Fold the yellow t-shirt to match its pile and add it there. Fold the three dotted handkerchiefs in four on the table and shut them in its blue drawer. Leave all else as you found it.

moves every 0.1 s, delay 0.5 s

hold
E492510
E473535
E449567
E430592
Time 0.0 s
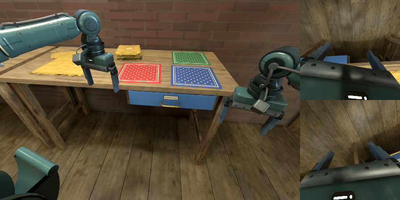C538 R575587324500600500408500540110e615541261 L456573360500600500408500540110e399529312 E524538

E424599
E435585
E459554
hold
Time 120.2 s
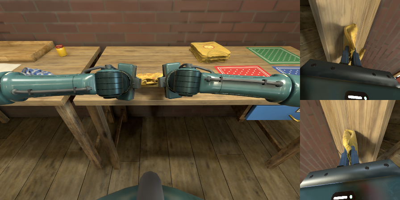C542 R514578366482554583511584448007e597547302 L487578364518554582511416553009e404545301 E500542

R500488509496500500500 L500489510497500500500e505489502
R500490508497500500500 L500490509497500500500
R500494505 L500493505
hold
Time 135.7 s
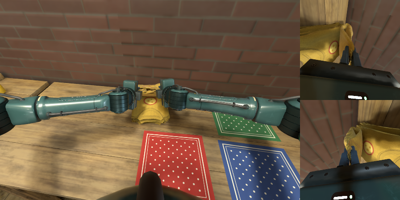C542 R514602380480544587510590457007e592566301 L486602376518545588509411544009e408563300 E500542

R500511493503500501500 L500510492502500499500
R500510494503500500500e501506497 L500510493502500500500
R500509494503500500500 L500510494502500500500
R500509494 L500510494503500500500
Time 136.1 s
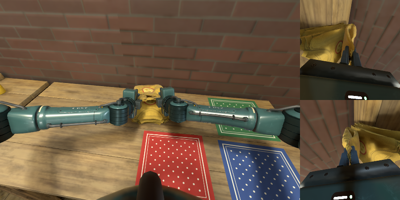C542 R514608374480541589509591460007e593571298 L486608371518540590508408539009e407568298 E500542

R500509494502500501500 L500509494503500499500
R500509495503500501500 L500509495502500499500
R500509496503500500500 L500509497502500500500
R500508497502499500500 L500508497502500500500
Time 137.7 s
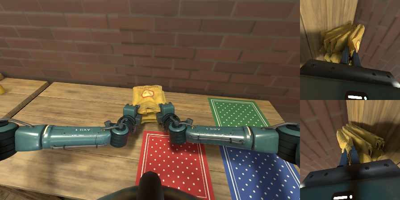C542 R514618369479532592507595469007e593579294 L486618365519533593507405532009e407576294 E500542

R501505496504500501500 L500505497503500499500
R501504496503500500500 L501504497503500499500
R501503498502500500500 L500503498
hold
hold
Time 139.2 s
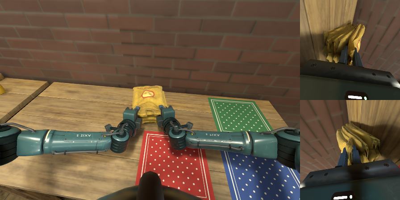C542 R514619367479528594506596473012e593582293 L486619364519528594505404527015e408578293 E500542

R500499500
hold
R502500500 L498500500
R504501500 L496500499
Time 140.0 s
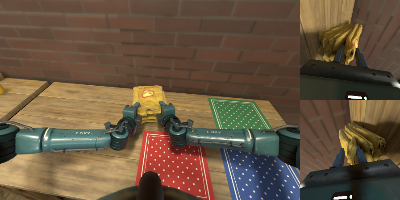C542 R514617368479528594506596473034e594580293 L486617365519527594505404527034e407578293 E500542

R512500498e510495496 L488500499
R513500499e510494496 L487500498
R513500499e510495495 L487501498
R512501498 L488501498
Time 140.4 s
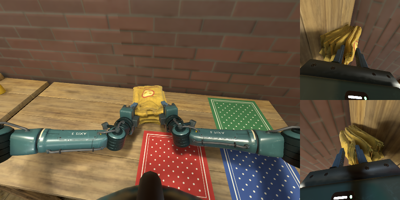C542 R518617368479528594506596473034e597580291 L482617364519527594505404527034e404577291 E500542

R511501498 L489500497
R512499498499500500504 L489498497499500501504
R512497497497500500500 L489497496497499501500
R511494495496500499504 L490494494496500501505
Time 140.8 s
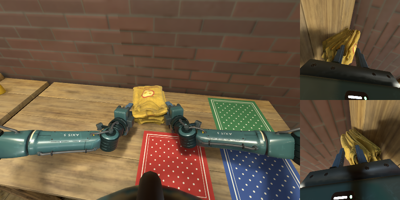C542 R524617367479528594506596473034e601578289 L476617364519527594505404527034e400576289 E500542

R510491492496500499500 L490491492496500501500
R510487490496500499504 L490488491496500501504e488484497
R510485490496500499500 L489485490495500501500
R511484489495500499504 L489483489495500501504
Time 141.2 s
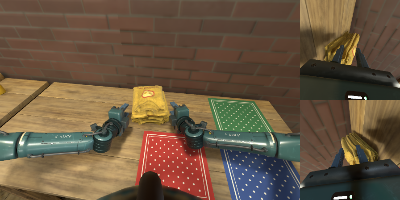C542 R529617366479530593506596471038e606576287 L472617362519529594506404529038e396574286 E500542

R511483488495500499500 L489483488496500501500
R508487491497500499500 L492487490497500500500
R504494496 L497494496
hold
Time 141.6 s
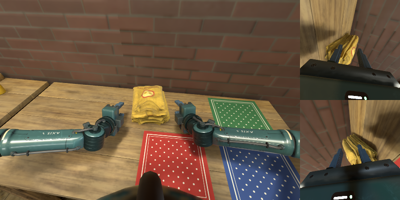C542 R533611362480536591508593465046e611570285 L467611358519536591508407535046e390567284 E500542

hold
L500500500
B497498499
B487493494
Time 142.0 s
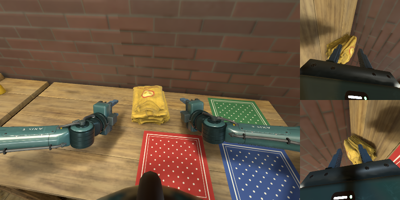C542 R537606358480540589509592461050e616566283 L464606354518540590508409540050e386562281 E500542

B473486489
B461480484
B454476480
B451474479
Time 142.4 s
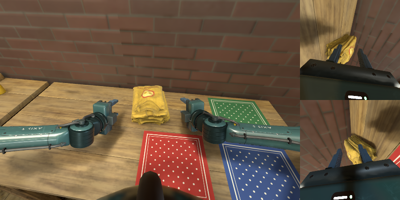C542 R537606358480540589509592461050e616566282 L464606354518540590508409540050e386562281 E500542

B453475480
B459479483
B469484487
L499501501 B483491492
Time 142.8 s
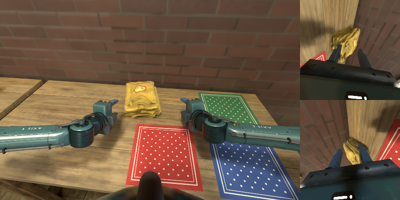C542 R537606358480540589509592461050e616566282 L464606354518540590508409540050e386562281 E500542

hold
hold
hold
hold
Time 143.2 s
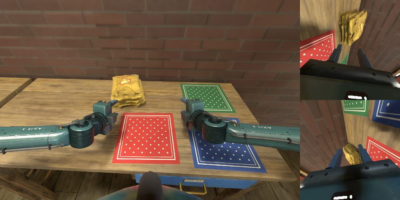C542 R537606358480540589509592461050e615566283 L464606354518540590508408539050e385563282 E500542

hold
hold
R495501504494501499500 L498501504494499501500
R490501508488503498497 L497501507488498502497
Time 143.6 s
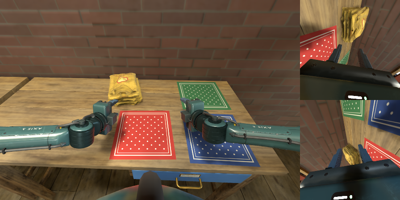C542 R537606358480540589509592461050e616566282 L464606354518540590508409540050e386562281 E500542

R487500509486503498500 L498501509486498502500
R488501509485503498500 L498501509486498502500
R489502508485503498500 L498501508486498502500
R490503507486503498497 L498503508486498502497
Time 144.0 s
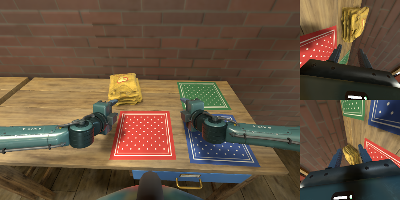C542 R536606359481544588509590457050e615565284 L463606355517544588508410543050e386561282 E500542

R490503507486502498500 L499504508486498502500
R491503508486502498500 L499503508485498503500
R492504508486503498500 L499503508485498503500
R493504507486503498500e481489514 L500504508486497502500
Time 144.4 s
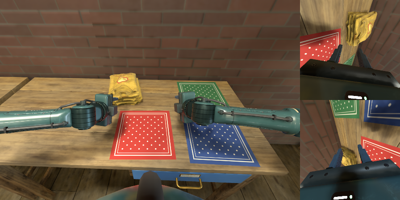C542 R531607362487562577509578438047e607561293 L463607359513562577509422561047e388555287 E500542

R494504506486503498500 L500505508486497502500
R495505506486503498496 L500505508486498502496
R496506506486503498500 L500505508486498502500
R497505506486503498500 L500505509486498502500
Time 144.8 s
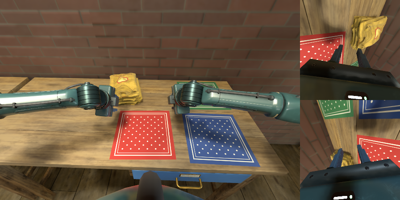C542 R526608366492580560509561421044e599557300 L462608363508580560509440579044e393550292 E500542

R498506506486503499500 L501507509487498501500
R498509506487502500500 L501509508488498501500e520499512
R498513505488502500500 L501513508488498501500
R499516505488502500497 L502515509488497501497
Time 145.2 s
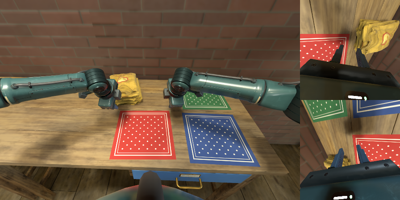C542 R524610369497590544507544411040e590554305 L462610366504590544508456590040e400548298 E500542

R499518505488502499500 L503518508488497501500
R499519505488503499497 L503519509488498501500
R499520504488503500500 L503521509488498501500
R500519504489502500500 L504520508489498500500
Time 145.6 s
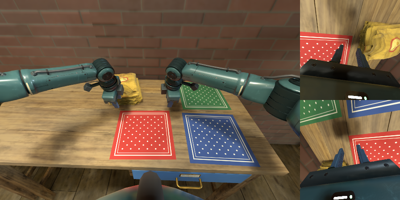C542 R523614371498597525504525403040e580555308 L463614370502597525505475597040e409548304 E500542

R501512503494501499500 L502512505494498500500
hold
R501500500500500500500
hold
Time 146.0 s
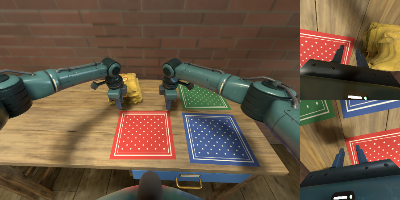C542 R522624374499600503500503400036e567559310 L464624374500600503502497600037e424554308 E500542

hold
hold
L500500500
R500504501 L500504501500500500497
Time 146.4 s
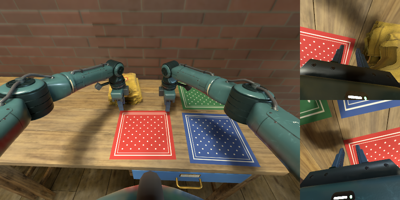C542 R523626374500600500500500400036e561560311 L465626374500600500500500600037e430556310 E500542

R500511504 L500512503
R500516505 L500516504
R501516505 L500516504
R501514504500500500497 L500514504
R500511503 L500512502
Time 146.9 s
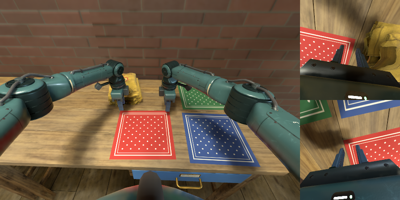C542 R523626374500600500500500400036e560560310 L464626375500600500500500600037e430556310 E500542

R499509501 L500510501
R500508500 L500508501
R500507500 L500507500
R500506500 L500506500
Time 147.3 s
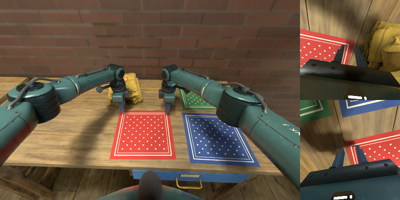C542 R523633376500600500500500400036e553563309 L464633376500600500500500600034e435560310 E500542

R500504500 L500505500
R500505500 L500504501
R500506500
hold
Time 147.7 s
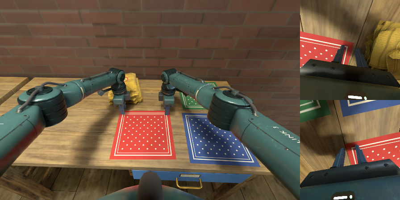C542 R523637377500600500500500400033e549565309 L464637377500600500500500600034e437562309 E500542

hold
R500506499500500500496 L500504500500500500494
R500506498500500500491 L500504498500500500489
R500506498 L500504498
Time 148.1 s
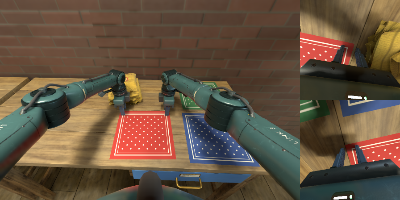C542 R523637377500600500500500400033e548565309 L464638377500600500500500600034e438563310 E500542

R500506498500501500495 L499504499500500500496
L499504498
R500505498500500499495 L499504498500500500495
R500505497 L499504497
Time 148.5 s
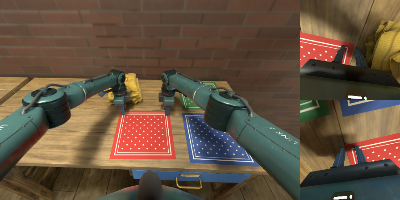C542 R523637377500600500500500400025e550565309 L465638377500600500500500600024e438563310 E500542

R500505498500500500496 L499504498500500500496
R501505497 L499504497
R501505497500500500497 L500504497500500500497
L500504497
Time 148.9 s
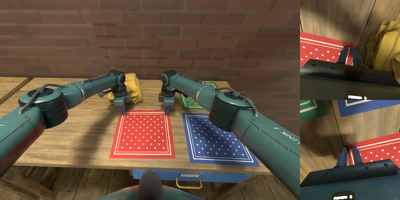C542 R523637376500600500499500400014e552565309 L465638376500600500500500600014e436563310 E500542

R501505498500500500495 L499504498500500500495
R501505497 L499504497
R501505496
L499504498
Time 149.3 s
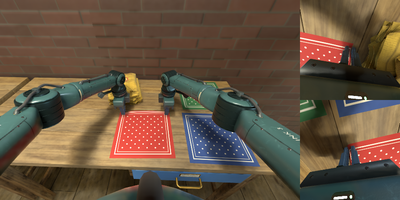C542 R523637375500600500499500400005e555565309 L465638375500600500500500600005e434563309 E500542

hold
hold
hold
L500497499e499494502
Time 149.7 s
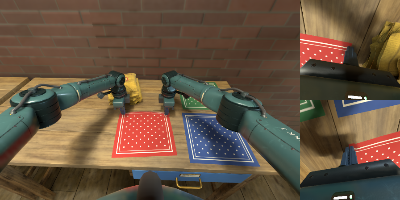C542 R523637374499600500500500400002e558566309 L465638374500600501500499600000e432563309 E500542

L500492499499500500512
L500491501
L499494501500500500521
L500496502
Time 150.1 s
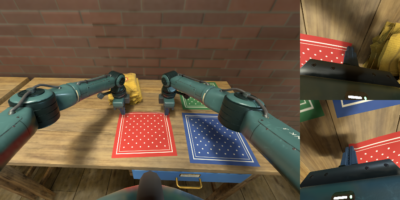C542 R523637374499600500499500400002e558566309 L465638373500600500500500600000e432563309 E500542

L500497503500500500515
L501497503
L500498502499500500515
L500499502
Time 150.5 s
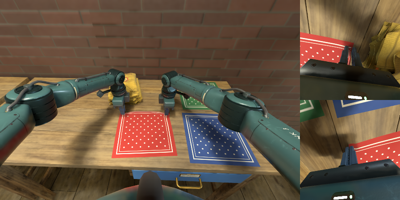C542 R523637374499600500499500400002e558566309 L464635373500600500501500600020e431560309 E500542

L500500502500500500500
hold
hold
hold
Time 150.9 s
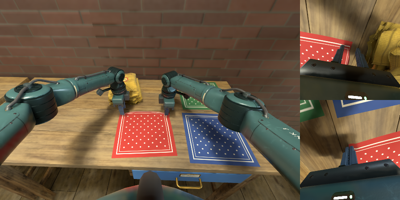C542 R523637374499600500499500400002e558566309 L464633374500600500501500600044e432559310 E500542

hold
hold
L500501501
hold
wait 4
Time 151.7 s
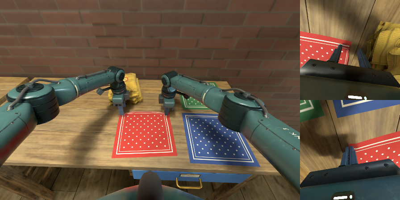C542 R523637374499600500499500400002e558566309 L464633375500600500500500600047e432559310 E500542

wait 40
L500503496
L500506492
L500507492
L500507494
L500507497
L500506500
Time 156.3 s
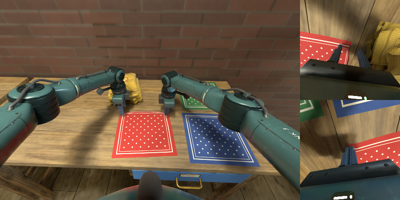C542 R523637374499600500499500400002e558566309 L464634373500600500501500600047e432560309 E500542

L500506501
L501506500
L500504500
L500504500
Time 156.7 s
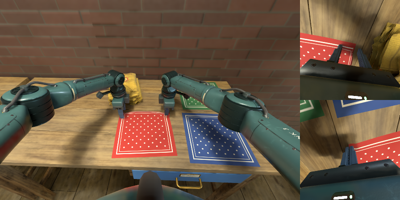C542 R523637374499600500499500400002e558566309 L465637371500600500501500600047e429561309 E500542

hold
hold
L500504499500500500493
L500504498500500500488
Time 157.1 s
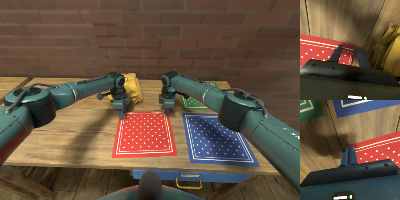C542 R523637374499600500499500400002e558566309 L464638372500600500500500600047e430562309 E500542

L500504497
L500504498501500500494
L500504498
L500504498500500500495
L500504497
L499504497500500500495
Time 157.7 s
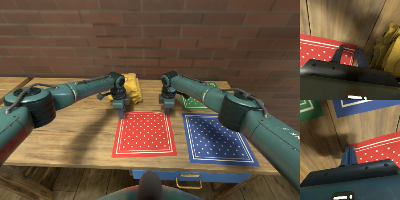C542 R523637374499600500499500400002e558566309 L464638371500600499500501600035e429562309 E500542

L499504497
L499504498500500500495
L500504497
L499504497500500500495
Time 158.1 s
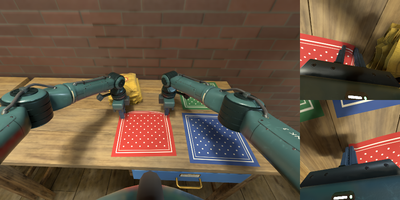C542 R523637374499600500499500400002e558566309 L465638370500600500501500600025e428562308 E500542

L499504496
L499504497499500500497
L499504497
L499504498500500500495
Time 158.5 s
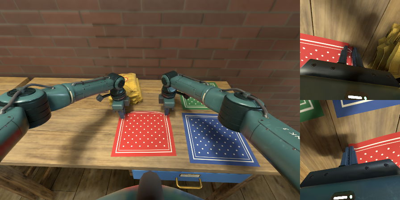C542 R523637374499600500499500400002e558566309 L465638369500600500501500600015e426561308 E500542

L500504497
L500504497
L499504497
L499504498
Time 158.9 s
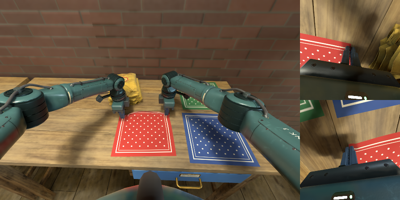C542 R523637374499600500499500400002e558566309 L465638368500600500501500600004e425561308 E500542

hold
hold
R501497496502500499500 L500497497502500500500
R501489493505500499500e530493501 L500490494505500500500
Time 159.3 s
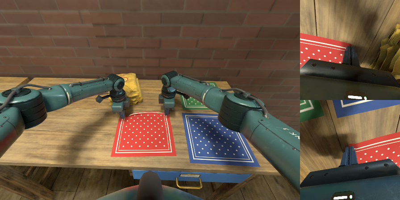C542 R523637374499600500499500400002e558566309 L465638367500600500501500600002e424561307 E500542

R500485491506500500500e532490500 L500486493506500500500
R500486489506500500500 L500488492506500500500
R500488489506500500500 L500490492506500500500e484488496
R501488490506500500500 L500489492506500499500e485489496
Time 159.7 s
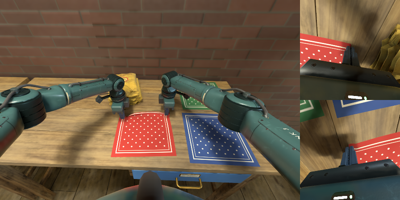C542 R523637373500600501500501400002e561566309 L465637366500600502501498600002e423561307 E500542

R501487489506500500500 L500489491506500500500
R500487488506500500500 L500489490506500500500
R500487488506500500500 L500489490506500500500
R500486488506500500500 L500489490506500500500
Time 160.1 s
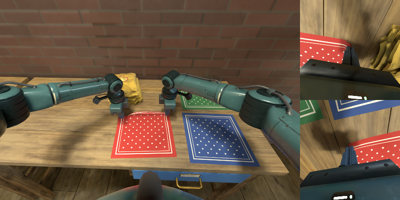C542 R523630368500599511500511401002e574562308 L465632363500599512501488599002e414556305 E500542

R500486487506500500500 L500488490506500500500
R500487486506500500500 L500488489506500500500
R500487486506500500500 L500488489506500500500
R501486486506500500500 L500489489506500500500
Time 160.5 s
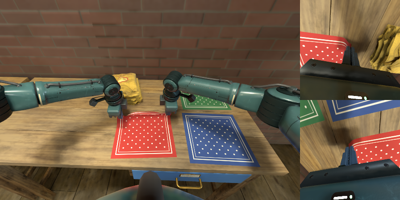C542 R523624362500598522499522402002e582559307 L465626358500597522501478597002e408553302 E500542

R501487486507500500500 L500489489506500499500
R500489486507500500500 L500490489506500499500
R500491485506500500500 L501492489506500500500
R500494485506500500500 L500496488506500501500
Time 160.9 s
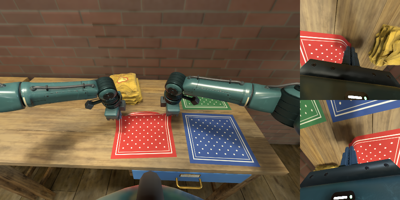C542 R523617356500595531499531405002e589557305 L465621353500595532501468595002e403551299 E500542

R500499485506500500500 L500500488506500500500
R500503485506500500500e505501497 L500503488506500500500
R500507485506500500500 L501506488506500500500
R500509486506500500500 L501508489506500500500
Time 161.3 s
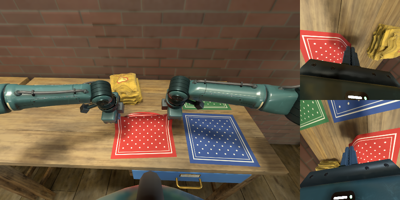C542 R523613350500592540499540408002e594555303 L465617349501592540501460592002e398549297 E500542

R500512485506500499500 L500509489506500500500e497505497
R500512486506500500500 L500510489506500500500
R500513486506500500500 L500510489506500500500
R500512486507500500500 L500511489506500500500
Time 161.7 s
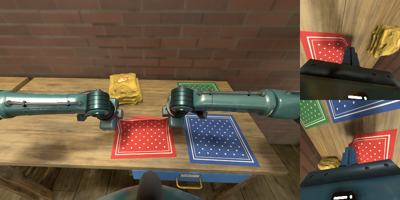C542 R523615342500587549499549413002e596556301 L465618343500587549501451587002e396551295 E500542

R500513486507500500500 L500511489506500499500
R500513487506500500500 L500511490506500500500
R500512487506500500500 L500511490506500500500
R500512487506500500500 L501510490507500500500
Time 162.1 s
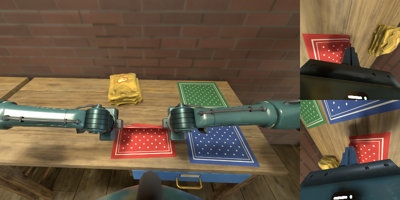C542 R523620336500582557499557418002e597561300 L465623338500582557501443582002e395554293 E500542

R500512488506500500500 L500510491507500500500
R500511489507500500500 L500510492506500500500
R500511489507500499500 L500510492506500500500
R500511490506500499500e494510499 L500509492506500500500
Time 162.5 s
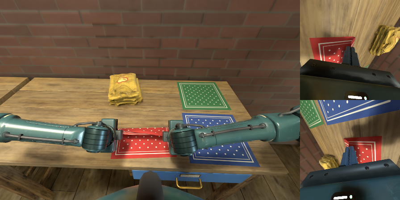C542 R523625331500577564499564423002e597567298 L465627334501577564501436577002e394560291 E500542

R500511491506500500500 L500509493506500500500
R500510492506500500500 L500509494506499500500e504510500
R500506495 L500506497
R500502499501500500500 L500502499501500500500
